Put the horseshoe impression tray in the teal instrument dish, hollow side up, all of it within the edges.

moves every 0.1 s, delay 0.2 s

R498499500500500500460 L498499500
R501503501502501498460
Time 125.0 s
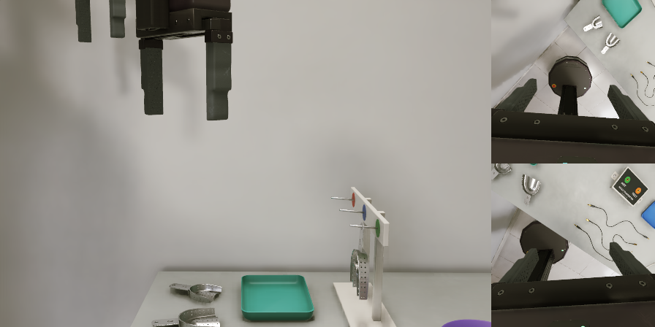C508 R482508390500600500564500423110e458415324 L441481469500600500564500423110e362383470

R505508502505502496460
R510515502509503494500
R516522502512504491500
R517523503512505490460e494542474
R514520504511505490461e492527484
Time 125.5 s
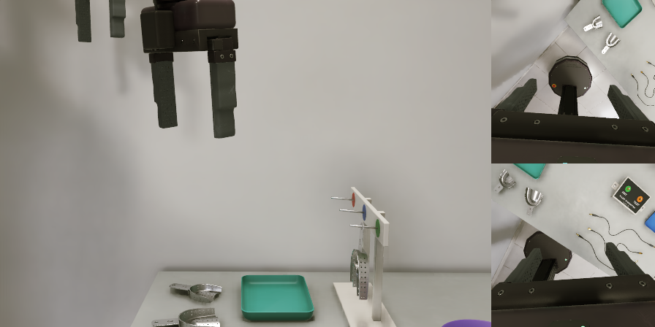C508 R488514392509599512561505421084e458428315 L441481469500600500564500423110e362383470

R515521508511505490500
R518524510511507489500
R522526512511510489500
R525528515510511488500
R527528518508512488500
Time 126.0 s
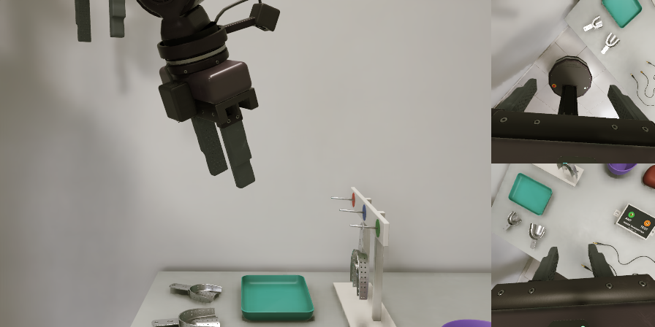C508 R498528397529591530552511415045e455437310 L440481469500600500564500423110e362383470

R528526521506514489500
R528523524503515490500
R527522528500515491500
R527520532499516491500
R528519535497516491500
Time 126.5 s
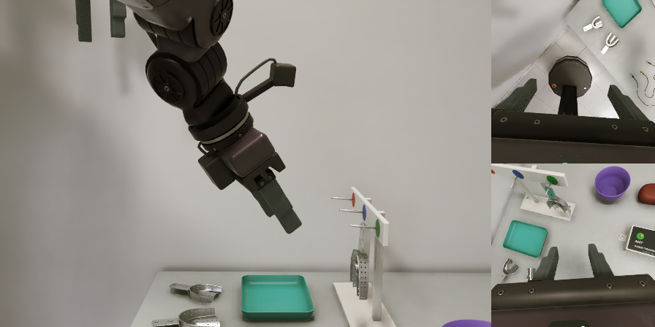C508 R515543411555580525529510405045e458473316 L441481468500600500564500423110e362383470

R529519535496516491500 L498500501
R528518535496516491500
R523513529496514492500
R516507521497510494500
R509503511498506496500
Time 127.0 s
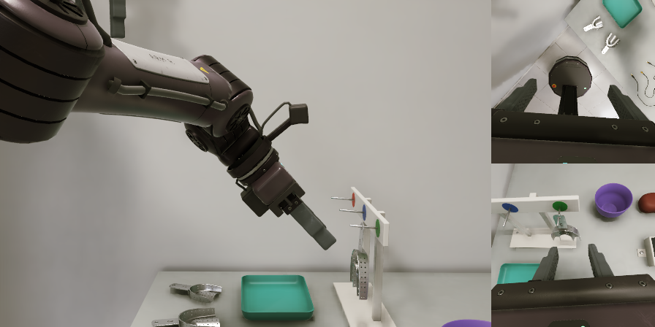C508 R530553429570571502502501400045e461495343 L441481469500600500564500423110e362383470

hold
hold
R499499499
hold
R503499501
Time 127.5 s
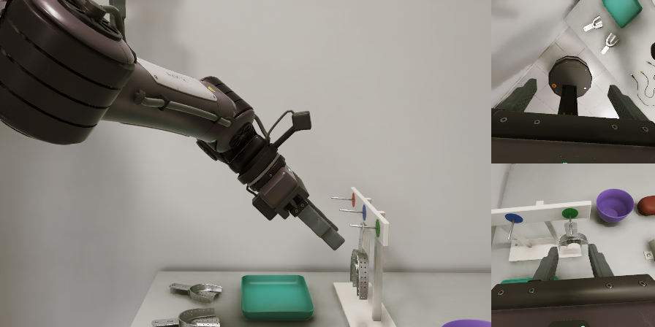C508 R532554431572569499499500400045e463495349 L441481468500600500564500423110e362383470

R508499500
R513499500
R517499499e506496509
R515499500e506496509
R510499500e503498507
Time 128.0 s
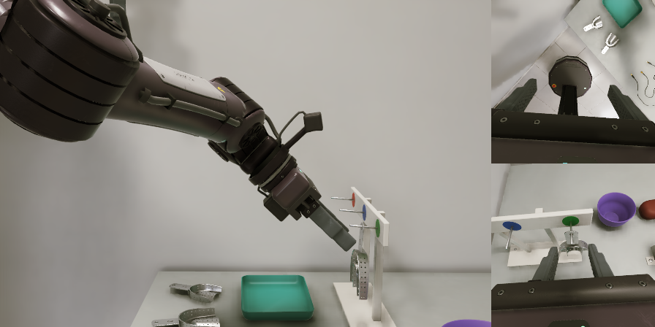C508 R538554431572569499499500400045e464494351 L441481469500600500564500423110e362383470

R503500500e501499505
hold
R499498500
R499498500500500500460
R499499500500500500460
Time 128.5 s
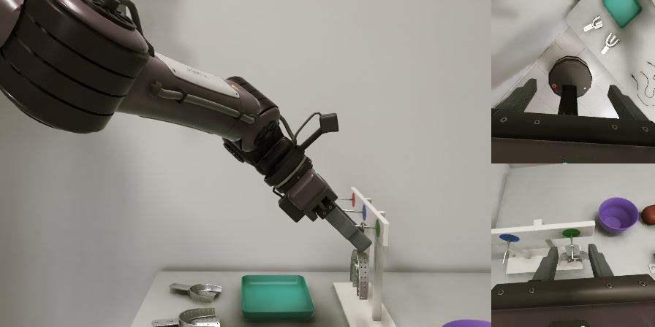C508 R541554431572569499499500400045e465494352 L441481469500600500564500423110e362383470

R498499500500500500460
hold
hold
R498499500500500500464
hold
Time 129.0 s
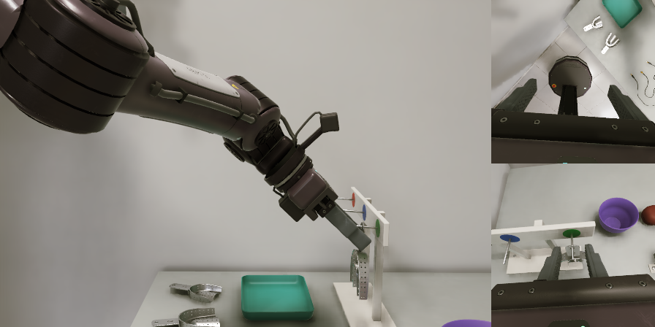C508 R541554431572570499499500400021e465494352 L441481469500600500564500423110e362383470

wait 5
R498498500
R497498500
hold
hold
hold
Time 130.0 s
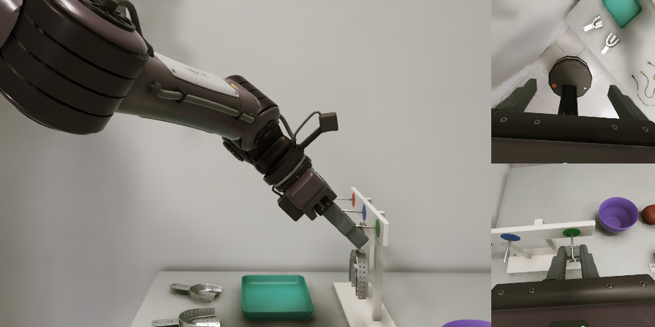C508 R540554431572570499499500400019e465494352 L441481469500600500564500423110e362383470

R495497500
R491496500
R487497500
R484497501
R483498501503503502500
R484500501505506505500
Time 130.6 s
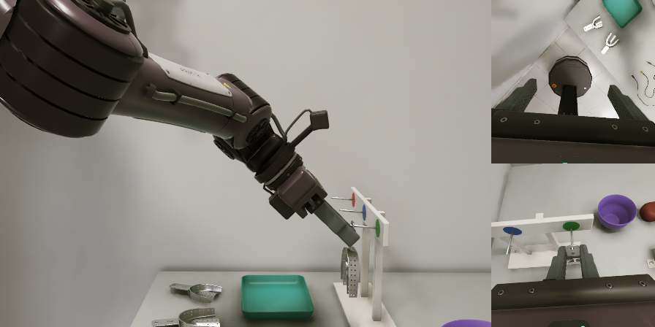C508 R535553431571570499498501400019e464495350 L441481469500600500564500423110e362383470

R488501502508508508500
R491502503510510510500
R492504503510511511500
R492505503510511510500
R492504505511511510500
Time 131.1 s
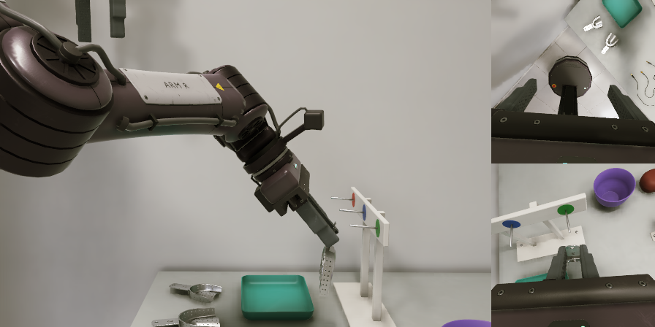C508 R530555432559580500482514403019e456504354 L441481469500600500564500423110e362383470

R491505505510512510500
R491505506510511511500
R492505507511511511500
R492506507511511510500e491507521
R491507508510511510500e493504520
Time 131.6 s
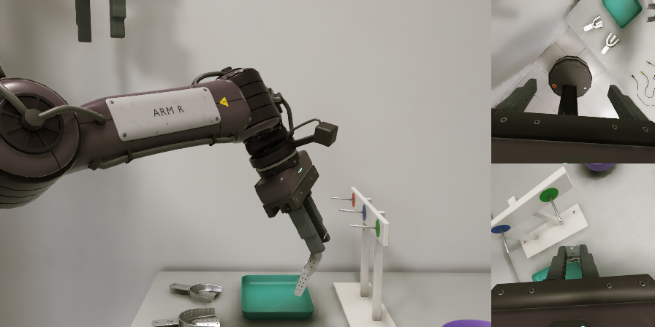C508 R526558435540591508455527415019e446512364 L441481469500600500564500423110e362383470

R492506509510511510500
R492507510511511511500
R492508510511511511500
R491509511511511510500
R491510512510511510500
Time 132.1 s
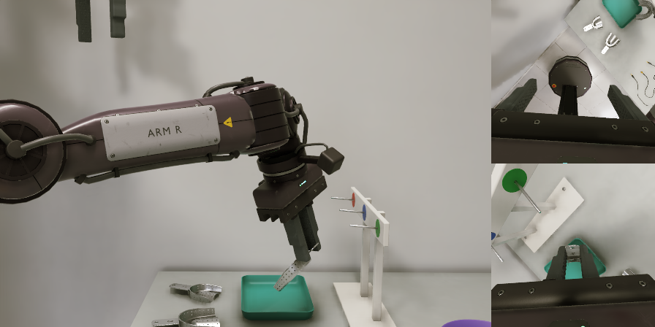C508 R522563440525595518434530431019e441515375 L441481469500600500564500423110e362383470

R492511512510511510500
R492511512511511510500
R492512512511511511500
R492512513511510511500
R492512514511510510500
